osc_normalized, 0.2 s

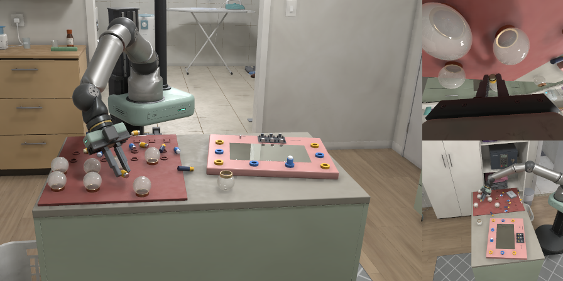R 670 -459 50, 64 9 -77, -2 99 10, 16. Base. Camera 1679 -988 563, -72 60 -35, 63 78 3

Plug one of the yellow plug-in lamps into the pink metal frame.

[0.165, 0.158, 0.123, 0.194, 0.019, -0.245, 1.00, 0.000, 0.000, 0.000]
